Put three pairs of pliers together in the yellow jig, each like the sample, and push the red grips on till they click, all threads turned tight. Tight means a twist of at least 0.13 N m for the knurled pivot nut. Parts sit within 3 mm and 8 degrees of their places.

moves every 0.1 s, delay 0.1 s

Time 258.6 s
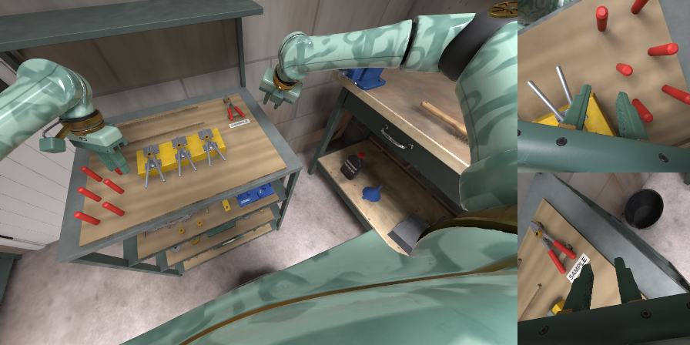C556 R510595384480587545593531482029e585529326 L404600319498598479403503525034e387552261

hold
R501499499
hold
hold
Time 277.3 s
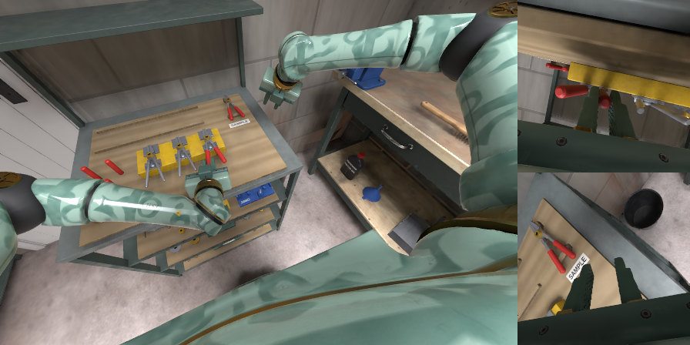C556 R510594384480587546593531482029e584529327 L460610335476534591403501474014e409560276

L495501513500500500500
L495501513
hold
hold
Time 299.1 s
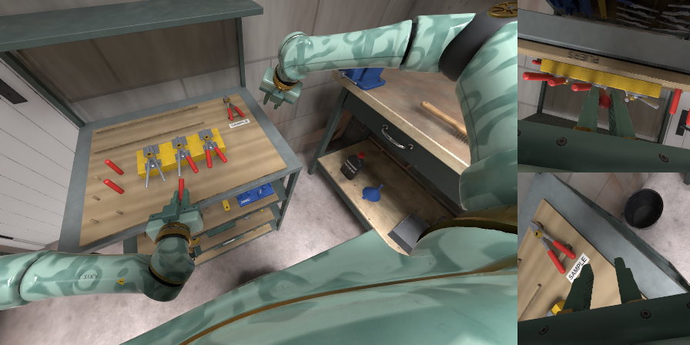C556 R510595384480587545593531482029e585529326 L445611308476533591403501474014e389575250

hold
L498498503501499500500
L495497507
L495498508501499500500
L496499509
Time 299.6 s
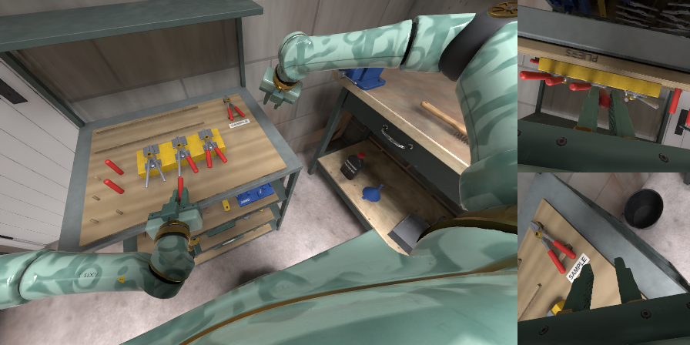C556 R510595384480587545593531482029e585529326 L444610310475532591404501473014e389575250

L496499516
L494499522499501500500
L492498526
L491498525e498481511
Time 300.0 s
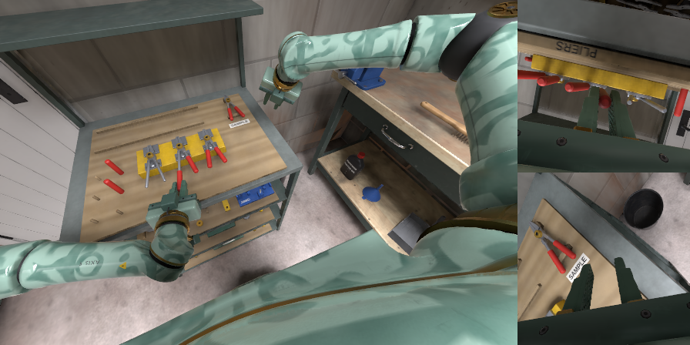C556 R510595384480587545593531482029e585529326 L442610316475532591404501473014e388571252

L493499521499501500500
L495500516
L497501513
L496501513
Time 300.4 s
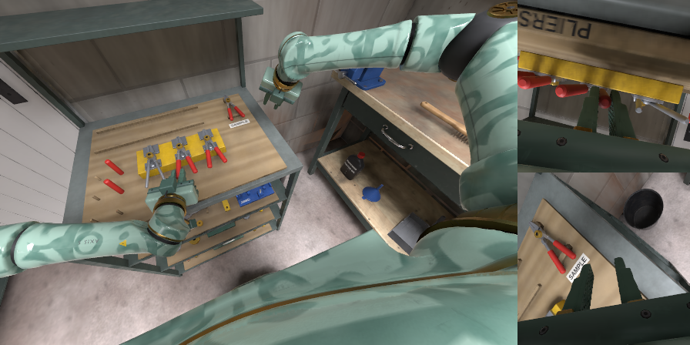C556 R510595384480587545593531482029e584529327 L439610325476533591403501474014e388565256

L496501513
hold
hold
L497500507
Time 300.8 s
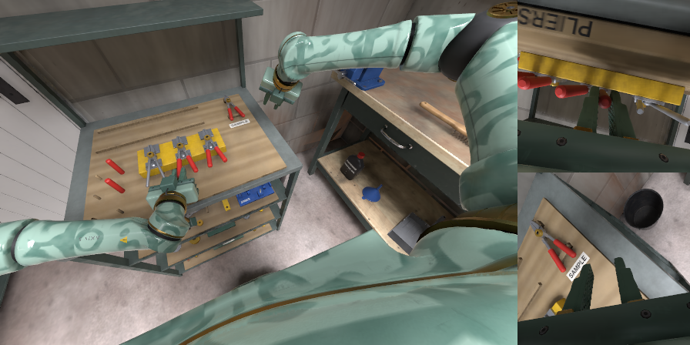C556 R510594384480587546593531482029e584529327 L439610327476534591403501474014e388565258

L498499503
L499498500
L500497497
L501497497
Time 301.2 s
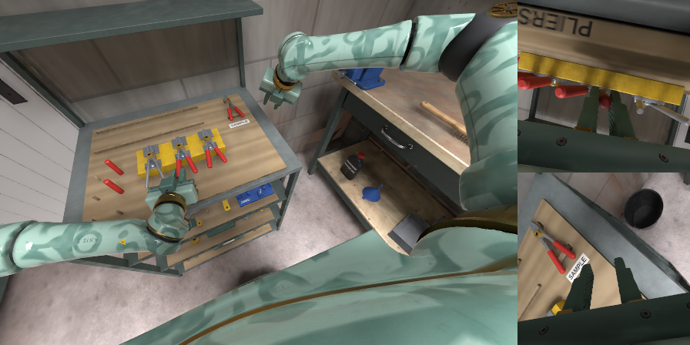C556 R510595384480587545593531482029e584529326 L439610325476534591403501474014e388565256

hold
hold
L501498497501500500510
hold
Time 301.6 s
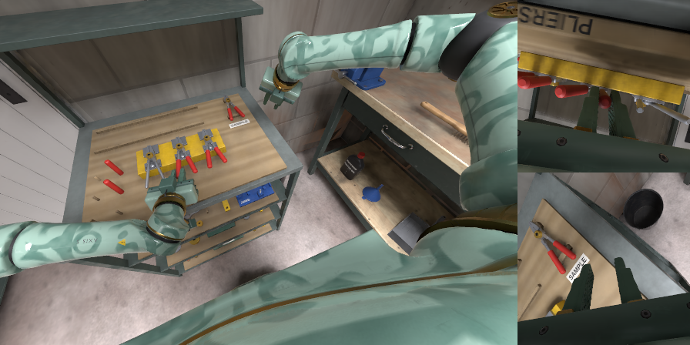C556 R510595384480587545593531482029e585529326 L439610325476534591403501474014e388565256

hold
hold
L501498494
L504493483
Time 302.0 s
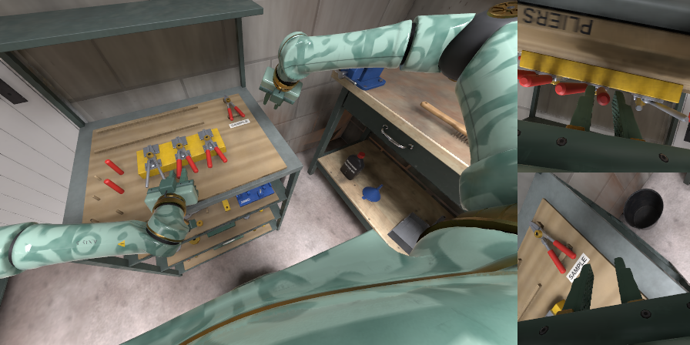C556 R510595384480587545593531482029e585529326 L439609324476533591403501474024e388566256

L504483477499499499510e495502493
L501470480497499498500e492492494
L494467489494498497500
L486475496489497494500
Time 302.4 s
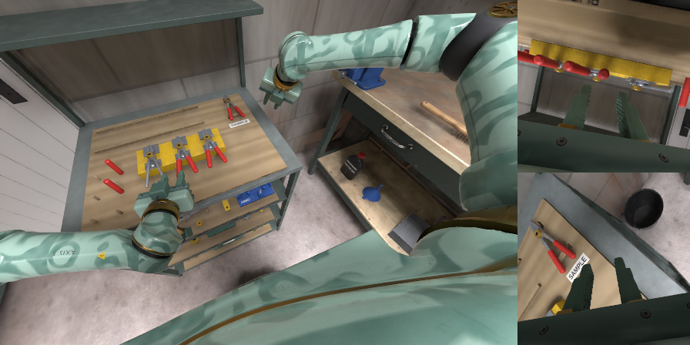C556 R510595384480587545593531482029e585529326 L440600316476537590404502473034e385565253

L481485500485496493500
L480493500484496492500
L480498500484496492500
L480499500484496492500
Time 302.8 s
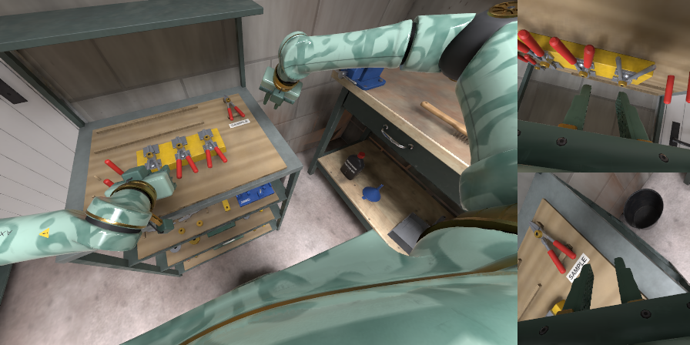C556 R510595384480587545593531482029e585529326 L433595316477557579406506468034e379555249

L480498499484496492500
L480498499484496491500
L480498499484496491500
L480498499484496492500
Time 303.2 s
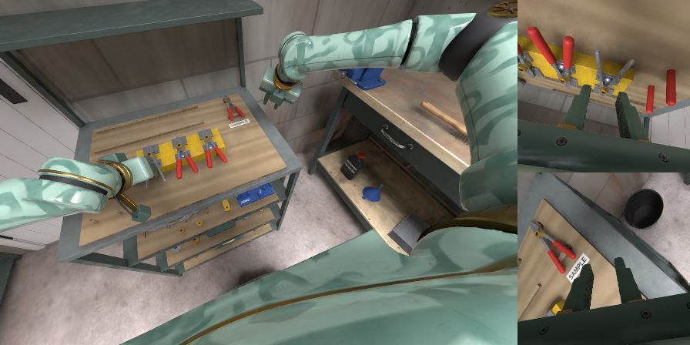C556 R510595384480587545593531482029e585529326 L424595316481576562409509461034e375546244

L481497499484496492500
L481497499483496492500
L481497498483496492500
L481497498484496492500
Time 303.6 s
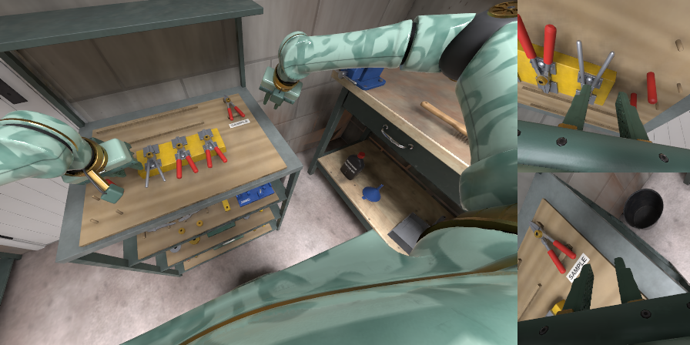C556 R510595384480587545593531482029e585529326 L416594316488590541412510453034e373540241

L481497498484496492500
L481497498484496491500
L481496498484496492500
L482496498484496492500
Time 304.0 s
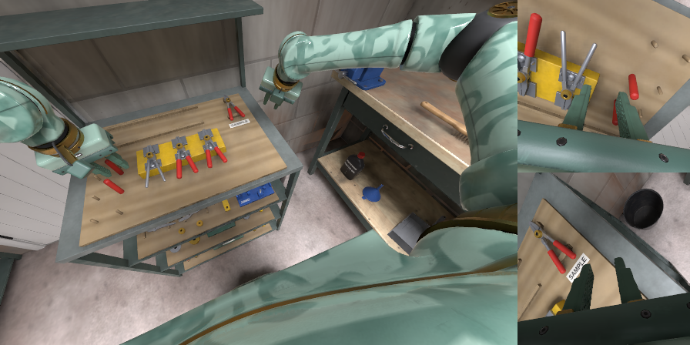C556 R510595384480587545593531482029e585529326 L408593315499598518416509446034e373537241

L482497498484496492500
L482498498484496492500
L482499498484496492500
L482500498484496492500
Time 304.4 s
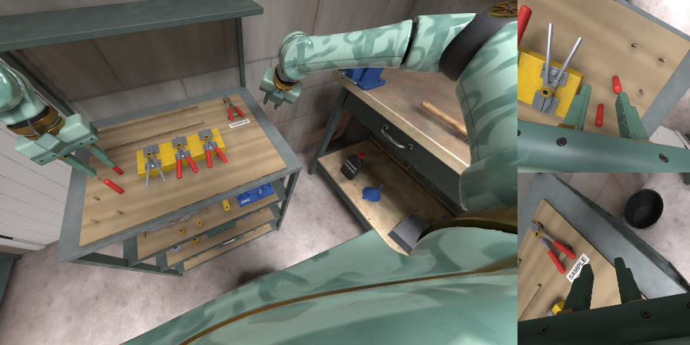C556 R510595384480587545593531482029e585529326 L400592314511599495420506440034e375535246

L483503498485497493500
L486508499488497494500
L491513499492498496500e509504514
L496516499496499499500
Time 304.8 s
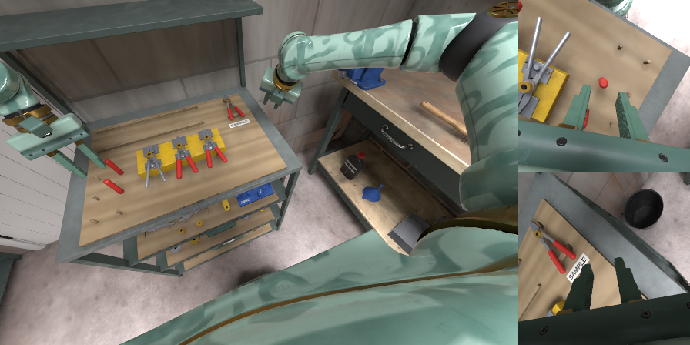C556 R510595384480587545593531482029e585529326 L394594314522595476423502436034e380536254

L499513499
hold
hold
hold
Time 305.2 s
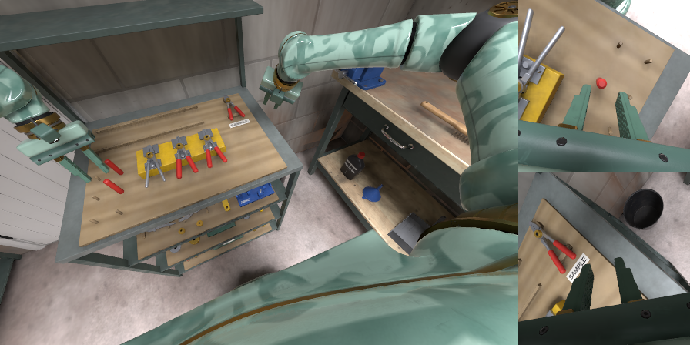C556 R510594384480587545593531482029e585529326 L393599313523594474424501436034e382538256

L504507498
L508515497
L508518496
L506516495
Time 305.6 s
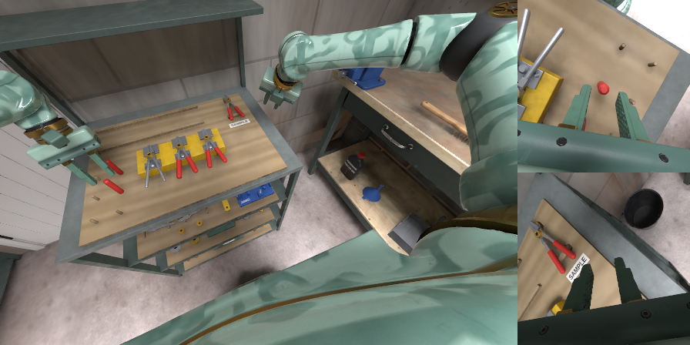C556 R510595384480587545593531482029e585529326 L395603313522594474424501436034e381539256

L504514495
L503512496501500500500
L502507497
hold
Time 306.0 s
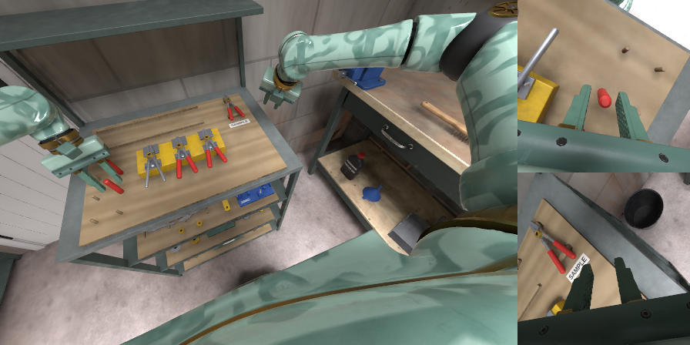C556 R510595384480587545593531482029e585529326 L397609311522594475423501436034e381543254

hold
L500500500500500500466
hold
hold
hold
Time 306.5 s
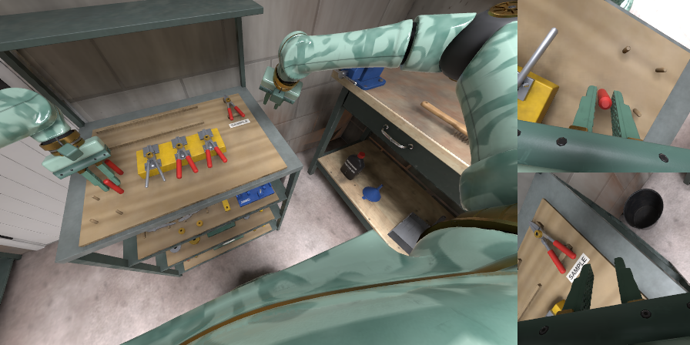C556 R510595384480587545593531482029e585529326 L397609311522594475424501436014e380543254

hold
hold
L500486499
L501474499501500501500
L506473499504500503500
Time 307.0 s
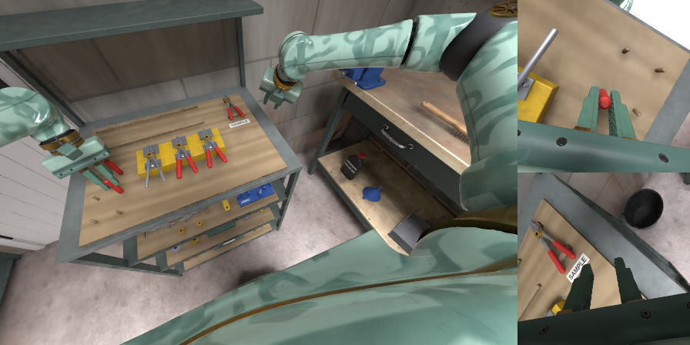C556 R510595384480587545593531482029e585529326 L397607311522594475424501436014e380542254

L510481498508501506500
L513490498512501509500
L516497498514500511500
L517500498514500511500e493495486
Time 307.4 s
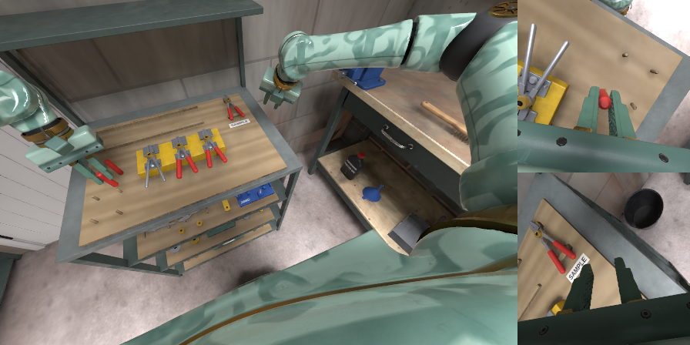C556 R510595384480587545593531482029e585529326 L400599311513598486423501436014e377537249

L517500498515501511500
L517499498515501511500
L518500498515501511500
L518499498515501511500
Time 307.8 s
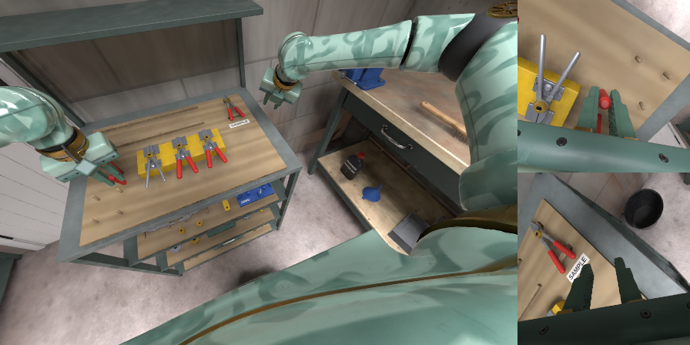C556 R510595384480587545593531482029e584529327 L407599310496600507422502437014e374536244

L518499498515501511500
L517498498515501511500
L517499498514500511500
L517499498514500511500
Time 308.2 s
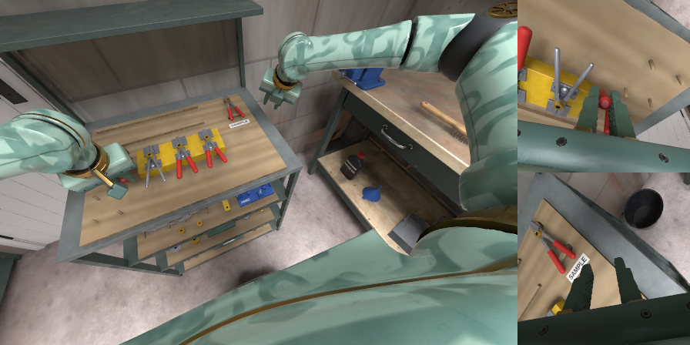C556 R510595384480587545593531482029e584529327 L415599310480594529421503438014e374536244

L517500497515501511500
L517502497515501512500
L518504497515500512500
L518505497515500512500e520508530
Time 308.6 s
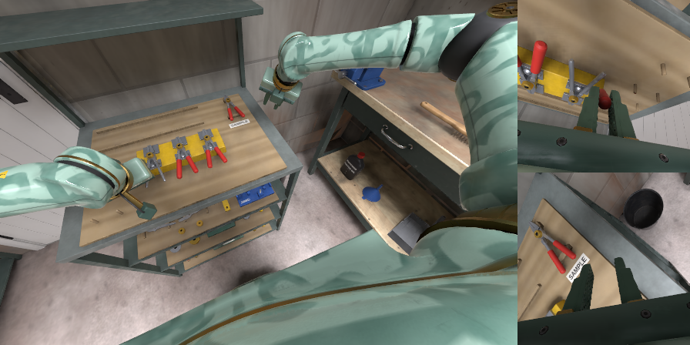C556 R510595384480587545593531482029e585529327 L422599309466581548421503439014e378538250

L518505497515500511500
L517505497514500511500
L517505497515500512500
L517505496515500512500
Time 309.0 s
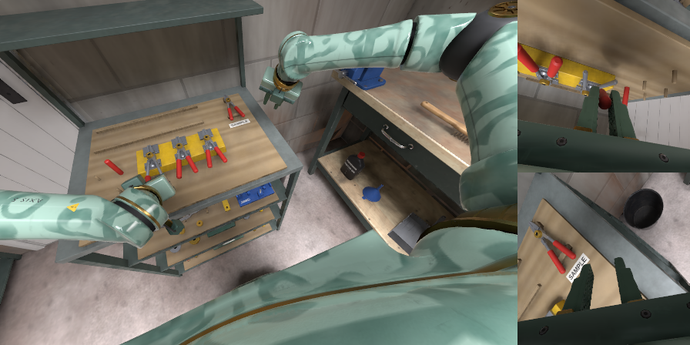C556 R510595384480587545593531482029e585529326 L429601308454562564420502440014e387543263

L519505496515500511500e540515530
L518508497513501510500e559486542
L514509499511501509500e572469544
L505510500507499505500e554480527
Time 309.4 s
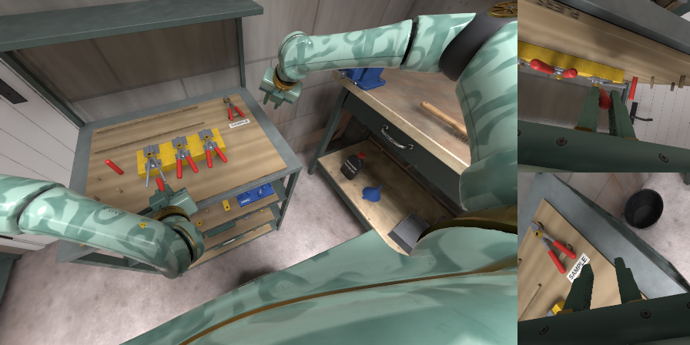C556 R510595384480587545593531482029e585529327 L437605306447539575419502442014e405547277

L500513499e527497510
L498510499e508504502
Le502502500
hold
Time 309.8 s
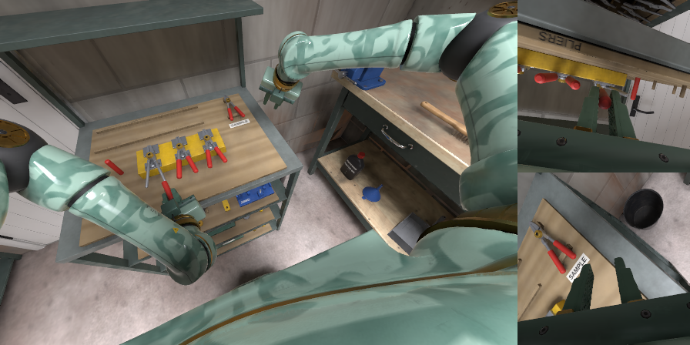C556 R510595384480587545593531482029e585529326 L439610306445532577419502441014e420542284

hold
L500501502
L499502506500501500500
L497501508
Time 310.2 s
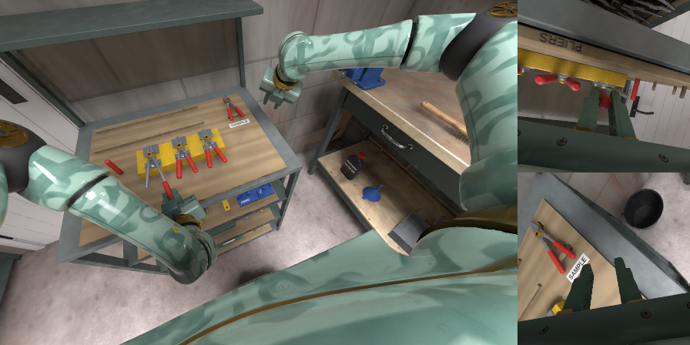C556 R510595384480587545593531482029e585529326 L439610307445533577419502441014e420543284

L494500509
L489499513500501500500
L485500519500502500500
L484500521500502500500e482493492
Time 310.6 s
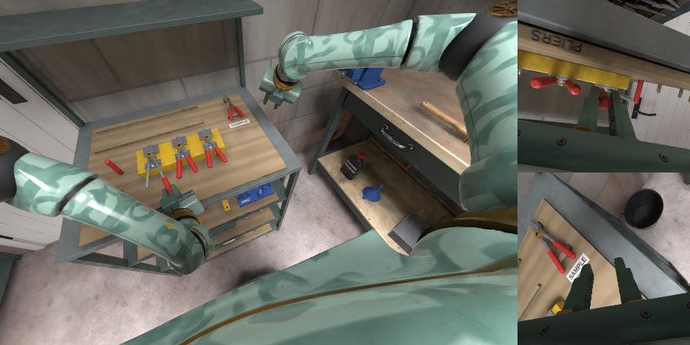C556 R510595384480587545593531482029e584529326 L436610311445533577419502442014e412545281

L485499520500502500500e483493492
L488500516e486496493
L491501512e490498495
L492501510500501500500e493499496
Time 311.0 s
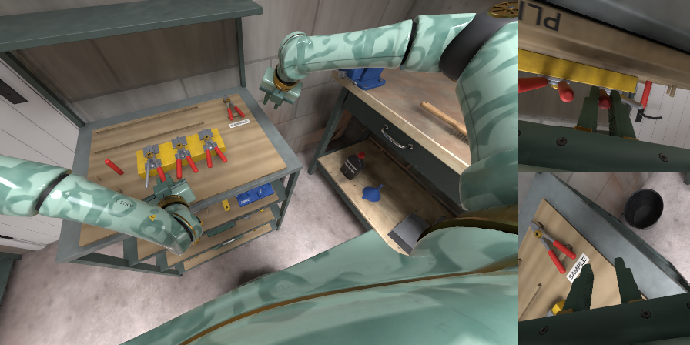C556 R510595384480587545593531482029e585529326 L430610320447533578418502443014e406543278

L492501510e493499496
L492501511e496499497
hold
hold
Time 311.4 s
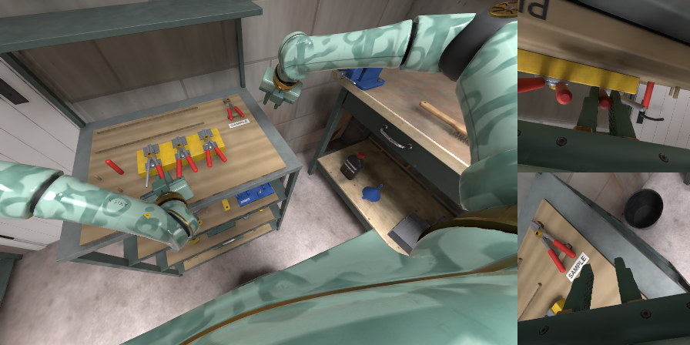C556 R510594384479587546593532482029e584529327 L428610322447533578417502444014e403544277

hold
L496501506
L498500502e494506496
L500499499e492509494
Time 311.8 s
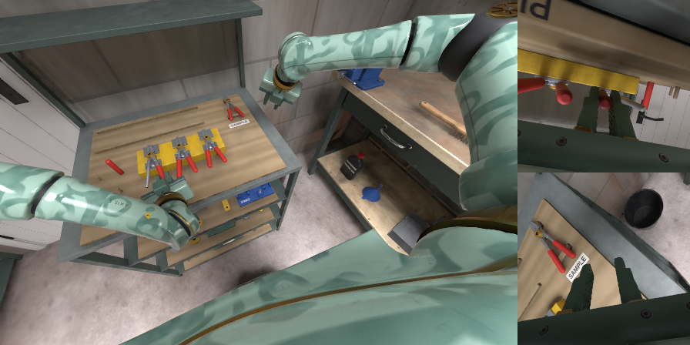C556 R510595384480587546593531482029e584529327 L428610321447533578418502443014e403545276

L502498497e494508495
L502498497e497505497
hold
hold
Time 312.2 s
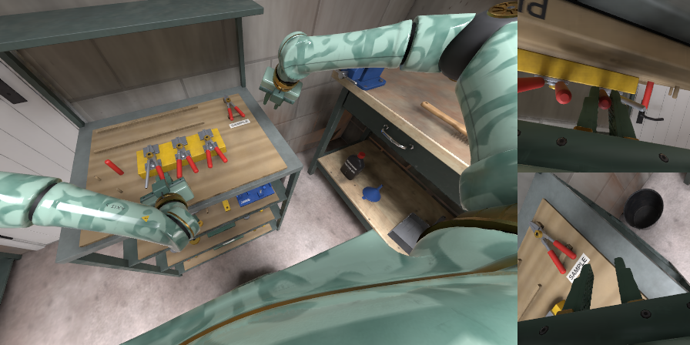C556 R510595384480587545593531482029e585529326 L429610320447533578417502444014e401548274

L502499498500500500510
hold
hold
hold
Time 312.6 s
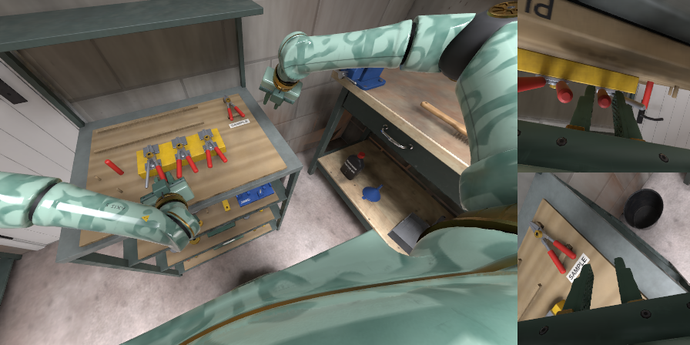C556 R510595384480587545593531482029e584529327 L429610320447533578417502444024e401548274

L502499497
L508495488e493517492
L513488480500500500510e488526486
L512473481
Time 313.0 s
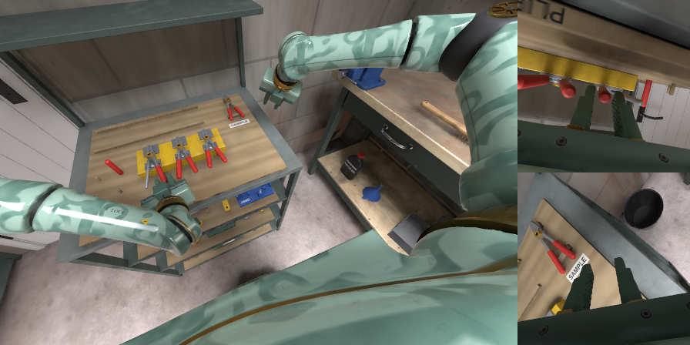C556 R510595384480587545593531482029e584529326 L431608317447533578417501444024e400550272

L507459488500500499500
L497459496498497495500
L487467503495495491500
L481481506493493488500
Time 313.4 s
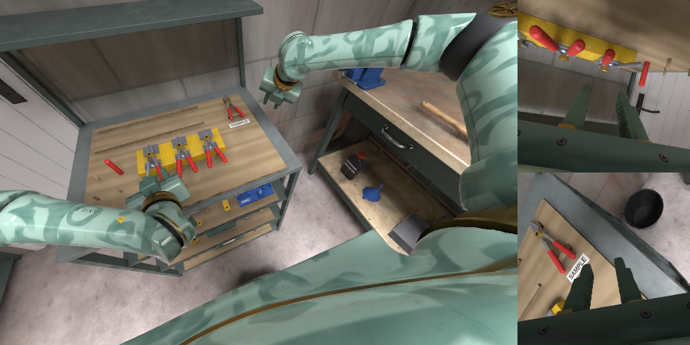C556 R510595384480587545593531482029e585529326 L432594313447538576419504442034e393553267

L480492506491493486500
L480498506491493484500
L480499507491493484500
L481499506491493484500
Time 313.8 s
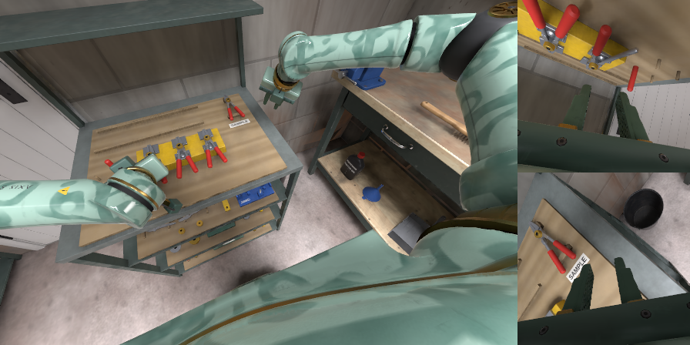C556 R510595384480587545593531482029e585529326 L424591316450558565427513433034e385542260

L481499506491493484500
L481499506491492484500
L481499506490492485500
L481498506490493485500
